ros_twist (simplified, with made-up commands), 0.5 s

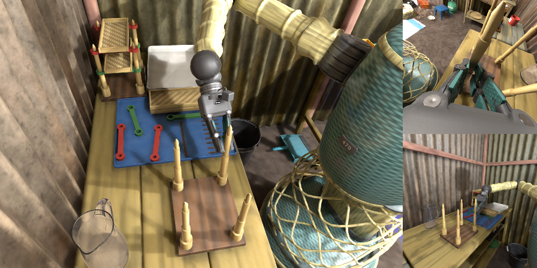R 526 -127 173, 6 78 -62, 100 -8 -1, 14. Camera 792 303 766, -28 -61 -74, -93 38 4

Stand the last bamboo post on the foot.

twist: {linear: {x: -0.001, y: 0.001, z: -0.007}, angular: {x: 0.00, y: 0.00, z: 0.00}}
gripper: {position: 0.000}
